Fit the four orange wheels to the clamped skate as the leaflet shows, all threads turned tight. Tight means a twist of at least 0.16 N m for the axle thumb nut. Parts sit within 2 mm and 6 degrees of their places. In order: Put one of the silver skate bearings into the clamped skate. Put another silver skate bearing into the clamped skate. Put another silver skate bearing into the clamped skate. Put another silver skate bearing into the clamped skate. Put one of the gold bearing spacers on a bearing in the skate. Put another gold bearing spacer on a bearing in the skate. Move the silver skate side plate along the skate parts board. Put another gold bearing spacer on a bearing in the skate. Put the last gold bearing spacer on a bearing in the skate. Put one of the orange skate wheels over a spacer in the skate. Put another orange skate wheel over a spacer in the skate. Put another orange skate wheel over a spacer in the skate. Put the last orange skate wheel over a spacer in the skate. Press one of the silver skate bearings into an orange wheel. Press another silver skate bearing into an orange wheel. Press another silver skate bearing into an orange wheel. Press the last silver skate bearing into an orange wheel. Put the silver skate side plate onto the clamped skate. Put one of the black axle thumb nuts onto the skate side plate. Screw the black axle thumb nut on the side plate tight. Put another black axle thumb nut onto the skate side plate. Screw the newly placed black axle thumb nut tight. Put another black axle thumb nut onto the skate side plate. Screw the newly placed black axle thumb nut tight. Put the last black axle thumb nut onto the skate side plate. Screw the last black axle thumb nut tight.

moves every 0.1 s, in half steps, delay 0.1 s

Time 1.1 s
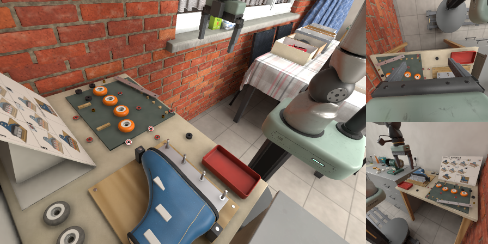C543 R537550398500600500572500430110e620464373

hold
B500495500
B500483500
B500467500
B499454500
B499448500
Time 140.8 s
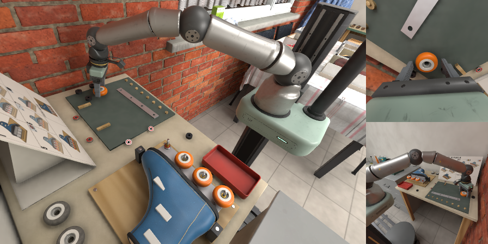C543 R426623416486599499508500400074e517536394

hold
R500500500500500500460
R500500500500500500460
R500500500500500500460
R500500500500500500490
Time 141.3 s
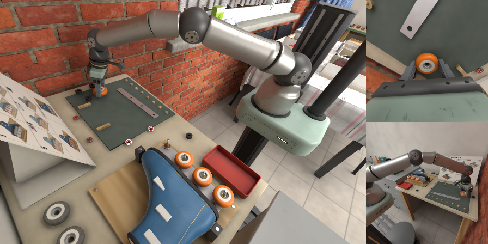C543 R426624416486599499508500400059e517536394

R500500500500500500490
R500500500500500500490
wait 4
R500484500
R503466497
R516442484e516448476
R530430470500502500500e525424460
R547434453e535412450
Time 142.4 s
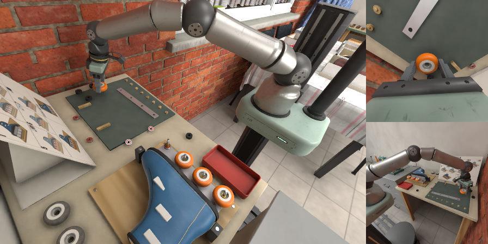C543 R428615414486599499508500400059e518531391

R561446442
R568458435499502499500
R571466432
R572474431501502499500
R573476429501502499500
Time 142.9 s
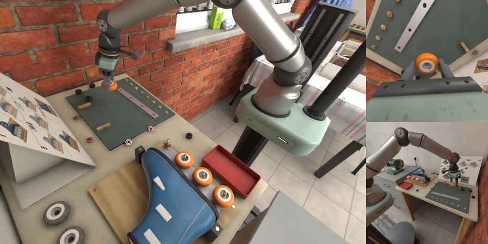C543 R445603397486599499506500400059e531507378

R573478429
R572482431499504499500
R571486429
R573488429501502499500e558462459
R573490429e559466460
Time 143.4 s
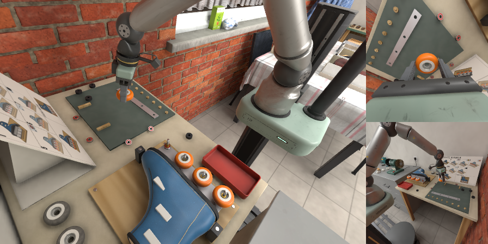C543 R466598378486599499504500400059e547491367

R573492426500502500500e561468467
R573494429
R573496429499502499500
R572500428
R572502428501502499500
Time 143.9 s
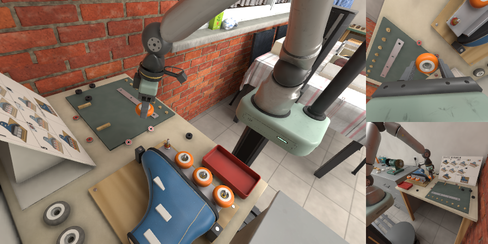C543 R486596358486599499502500400059e564483358

R572506431501502499500
R566510436500502500500
R557514446
R542518458
R524522476
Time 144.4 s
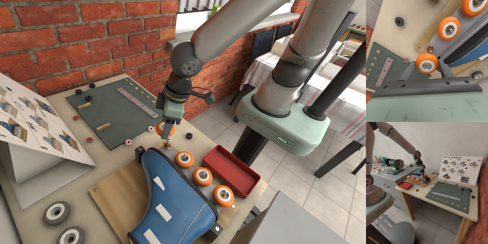C543 R503599341486599500501500400059e576479352

R508522492
R501514499
hold
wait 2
R500502500
R500506500
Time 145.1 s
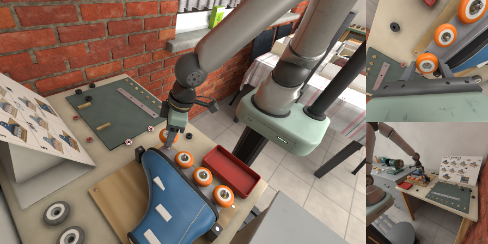C543 R505603339486599500501500400059e576480350

R500510500
R500512500
R500512500500502500500
R500510500
R500510500
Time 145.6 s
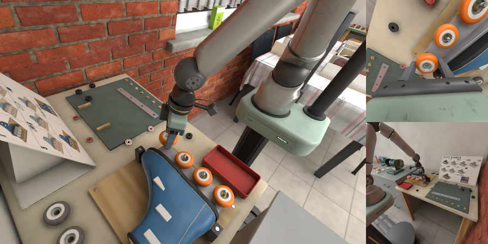C543 R505605339486599500500500400059e575481349

R500510500
R500512500
R500512500
R500512500
R500510500
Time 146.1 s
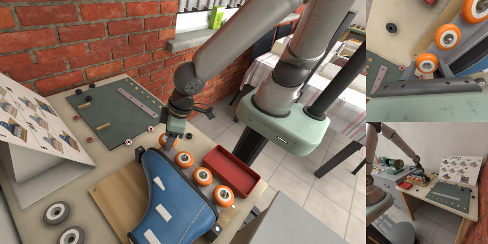C543 R505609339486599500500500400059e573483348

R500510500
R501510501
R500508500500498500500
R499506499500496500500
R499504499500494500500
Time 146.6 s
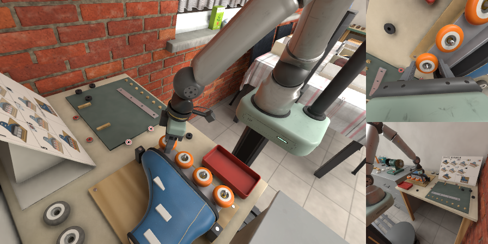C543 R505611339486599500500500400059e571484348

R501502499500494500500
R503502500500496500500
R501506501500496500500
R500508500500496500500
R500510500
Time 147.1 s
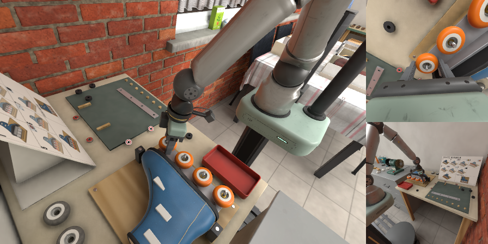C543 R506613339486599499505500400059e570484348

R500508500
hold
hold
R500502500500500500510
hold
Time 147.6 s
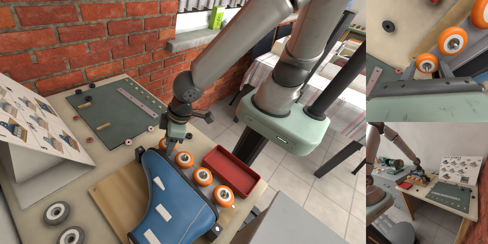C543 R506614339486599499506500400059e569485348

hold
hold
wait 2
R500482500
R499460499
R494438500499498499500
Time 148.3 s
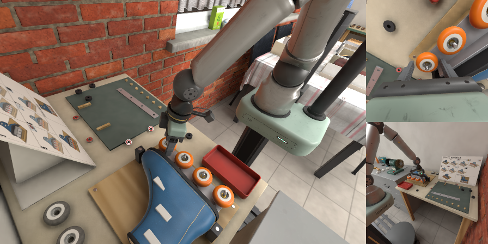C543 R505611339486599499506500400069e570484348

R480426503e530476518
R449436509500492497500
R418456511501488496500
R398480514501486493500
R395494514501486493465
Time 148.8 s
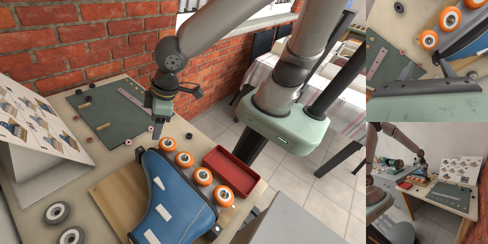C543 R492596340489599498513500401069e571481352

R395506514501486496500
R395512514500484497500
R395520514501484496500
R397528516501486496500
R401538514501486496500
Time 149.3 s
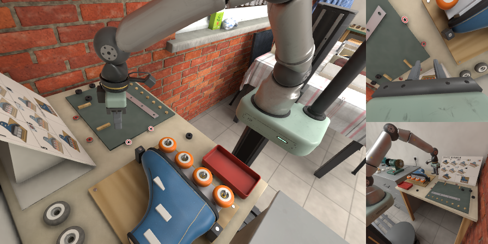C543 R463599344495600499527500404034e549497353

R407546514501486496500
R415556511500486497500
R425564510500486497500
R449566506500488497500
R469562503501492499500
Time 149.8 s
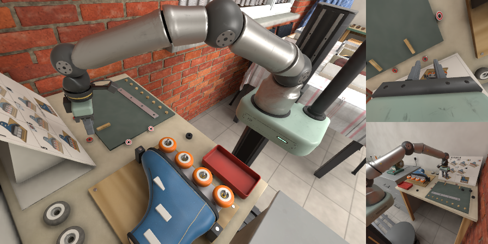C543 R441614348500600500540500408034e527524358

R486546500
R496532499
R500514500
hold
hold
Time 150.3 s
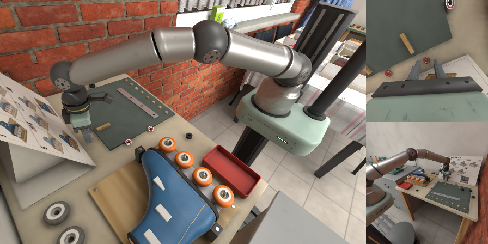C543 R438623348500600500542500409034e523535360

R500510500
R499522501
R499524501
R500518500
R500510500
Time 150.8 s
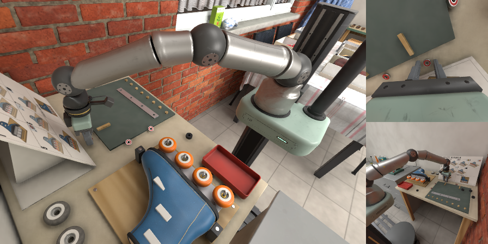C543 R438627348500600500542500409034e522537360

hold
hold
R500498500500500500466
hold
hold
hold
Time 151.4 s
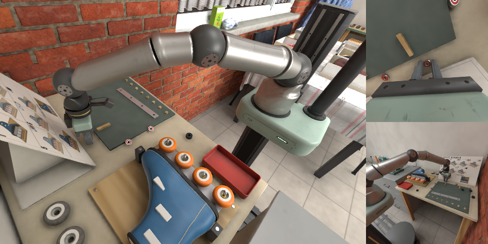C543 R438628348500600500542500409021e522538360

hold
hold
R500484500
R503464497
R514438492500504500500
R530422487500506500500e533428479
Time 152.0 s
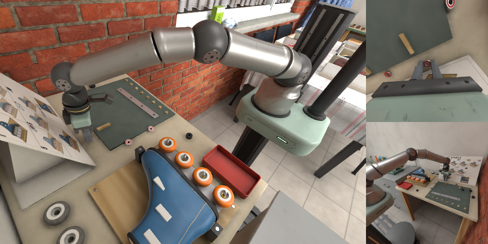C543 R438622348500600500541500409021e523535360

R551420477500508500500
R569434467500510500500
R581446462501512499500
R586454462501512499500
R588462460500510497500
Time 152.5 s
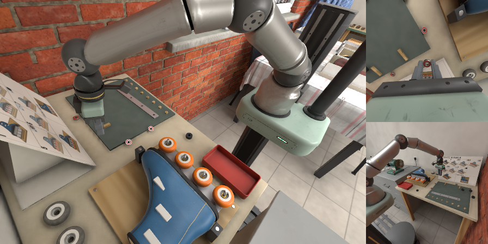C543 R455604340500600500533500405021e536512352

R590466457499510499500
R592472456500510500500
R593476457501510499500
R593482457501510499500e571456480
R593484457500512500500e571460483
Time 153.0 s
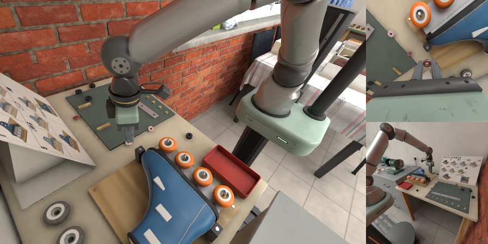C543 R480596329500600500523500403021e556494347

R595486456500512500500e568464489
R595488456500510497500
R593492455501510499500
R593496457500510500500
R595500456500510500500
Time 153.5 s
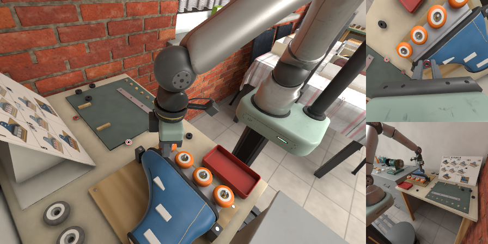C543 R507593316500600500513500401021e575484344

R595502456499510499500
R595506456499510499500
R595508456501512499500
R590516457501512499500
R582524460500510500500
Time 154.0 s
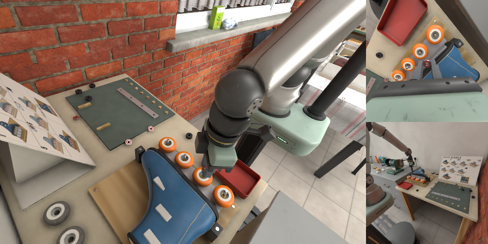C543 R533594304500600500502500400021e590479344

R566530470500506500500
R548536477500504500500
R527534487e508512477
R510526496e503512483
R500514500e497508492
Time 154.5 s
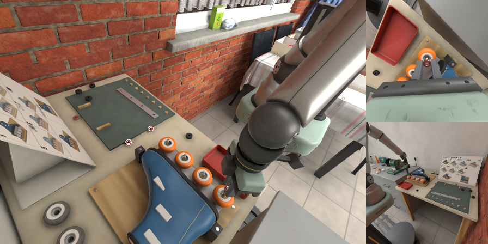C543 R546603298500600500498500400021e597481339

Re497502497
hold
hold
R500506500500490500500
R501510501500478500500
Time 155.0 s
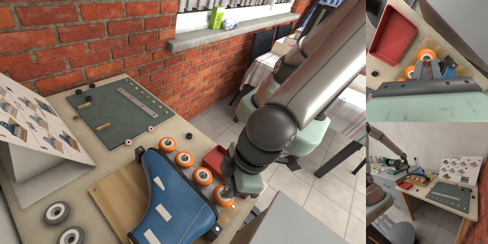C543 R546604298500600500499500400021e597482338

R500510500500472500500
R500508500500472500500
R500506500500472500500
R500508500500470500500
R500510500500472500500
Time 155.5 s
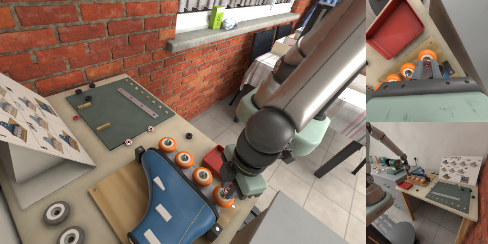C543 R546606298500600500525500403021e594482339

R500510500500474500500
R500504500500480500500
R500496500500490500500
R500494500
hold
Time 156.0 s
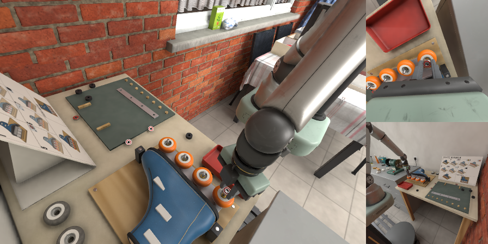C543 R546606298500600500541500409021e592481340

hold
R500500500
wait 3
R500500500500500500510
R500500500500500500509
hold
hold
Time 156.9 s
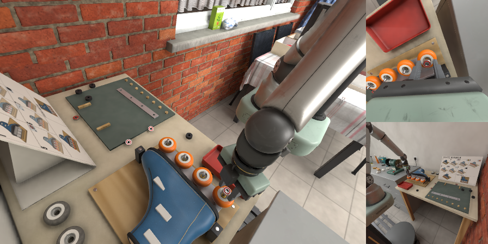C543 R546606298500600500541500409030e592481340

R500496500
R500488500
R500484500
R500490500
hold
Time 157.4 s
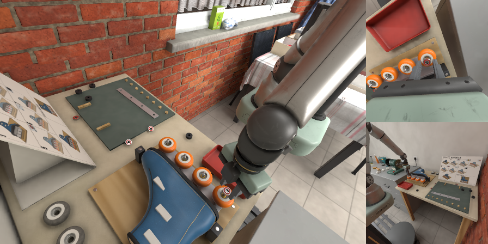C543 R546603298500600500541500409030e593480341

hold
R500498500500500500483
hold
hold
hold
R500504500
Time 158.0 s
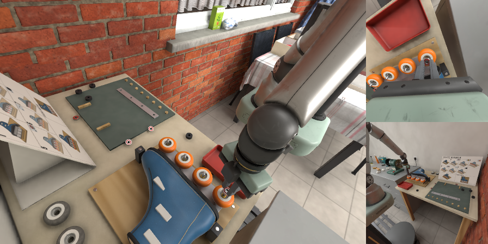C543 R546603298500600500541500409013e593480341

R500514500
R500524500
R500530500
R500540500
R500544500
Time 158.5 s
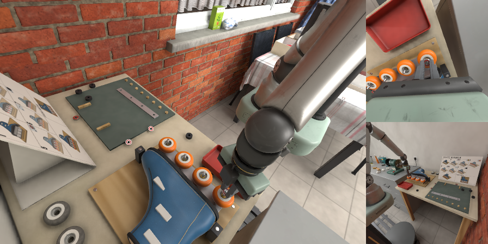C543 R546607298500600500541500409013e592481340

R500536500
hold
hold
R500502500
R500480500
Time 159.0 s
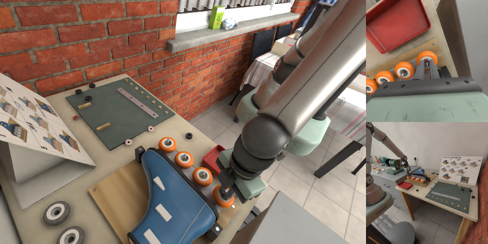C543 R546610298500600500541500409013e591483338

R493442504500502500500
R483412511501508501500
R460414525503514503500
R438428540506518503522
R419446550506522503500
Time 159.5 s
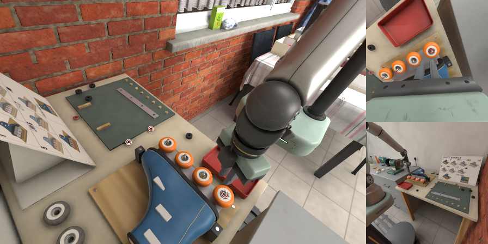C543 R540592302499600501534502406013e594477346

R414464555506522503500
R411480558506522503500
R407490559506522503500
R407498559506520503500e460520483
R408506558506520503500e456526479
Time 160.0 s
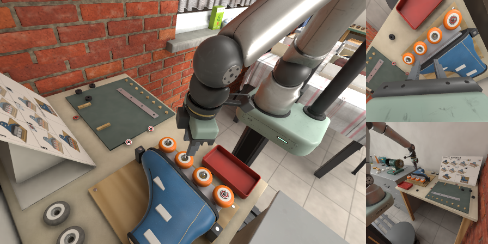C543 R515585318497600507514507401035e587477349

R408514558506522503500
R410520559506522503500
R411530558506520503500
R415538554506520503500
R418548551506522503500
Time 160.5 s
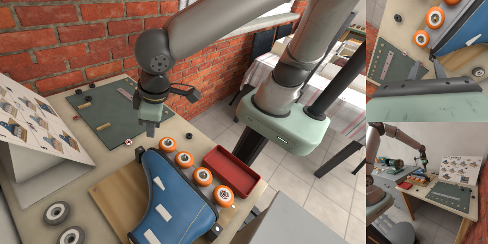C543 R491590334497599513494513401035e571486344

R425558550506522503500
R435570542506520503500
R446578534504518501500
R466576523504514501500
R482566513504510501500
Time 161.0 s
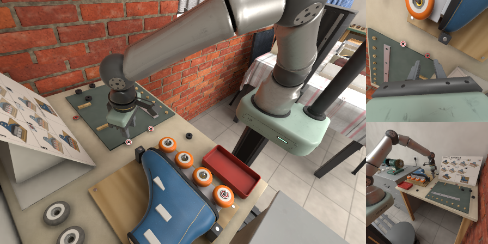C543 R473609345500598518475518405035e552503340

R493548504501506501500
R499532504
R500514503
hold
hold
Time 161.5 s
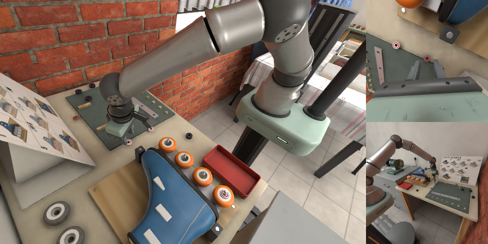C543 R471618347500598520471519406035e547511338

hold
R503506503499504504500
R504514504499510510500
R501518504497512514500
R500518503497514517500e514502483
R499518504499514516500
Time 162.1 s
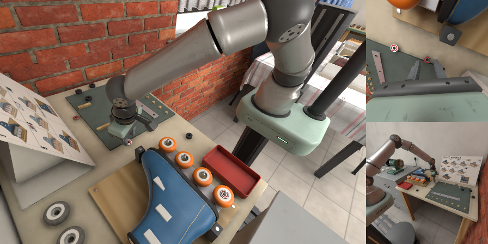C543 R472621347495598518465515408035e549510337

R500520500500512511500
R500520503500506506500
R500518503500502503500
R500510500
R500504500
